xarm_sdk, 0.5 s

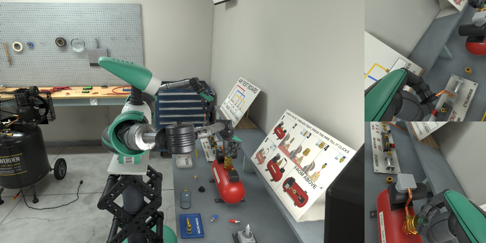R 485 -90 227, 0 -1 -100, 69 73 -1, 10, tips 16 33 124, 24 58 125, 6 59 125, -10 42 56, -22 42 51. L 442 351 302, 1 0 -100, -87 50 -1, 8, tips 15 -34 124, 24 -57 125, 6 -58 125, -10 -43 56, -22 -42 51. Base. Camera 184 -1119 818, 6 93 -37, 100 -6 0
right.set_servo_cartesian([484.6, -90.0, 226.9, -179.5, 0.1, 136.6])
right.set_gripper_position(91)
right.move_thumb(16.3, 33.2, 124.5)
right.move_index(24.4, 58.2, 125.0)
right.move_middle(5.7, 58.7, 125.2)
right.move_ring(-10.1, 42.1, 56.4)
right.move_little(-21.8, 41.8, 51.3)
left.set_servo_cartesian([442.3, 350.9, 302.1, -179.6, 0.4, -120.0])
left.set_gripper_position(73)
left.move_thumb(15.4, -34.0, 123.7)
left.move_index(23.9, -56.9, 124.7)
left.move_middle(6.3, -57.6, 124.8)
left.move_ring(-10.1, -43.1, 55.8)
left.move_little(-22.2, -42.2, 50.6)
base.move(0.0, 0.0, 0.0)

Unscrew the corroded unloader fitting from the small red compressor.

right.set_servo_cartesian([485.3, -90.8, 226.2, -179.1, -0.2, 113.4])
right.set_gripper_position(210)
right.move_thumb(15.0, 26.5, 124.6)
right.move_index(24.0, 66.4, 125.2)
right.move_middle(5.7, 65.7, 125.2)
right.move_ring(-10.1, 41.6, 59.3)
right.move_little(-21.8, 40.4, 53.3)
left.set_servo_cartesian([442.9, 350.9, 302.0, -179.7, 0.4, -120.1])
left.set_gripper_position(0)
left.move_thumb(17.5, -46.9, 119.7)
left.move_index(22.6, -51.1, 122.9)
left.move_middle(5.4, -52.5, 122.9)
left.move_ring(-10.2, -43.2, 55.7)
left.move_little(-21.8, -42.3, 50.7)
base.move(-0.1, 0.0, 0.0)
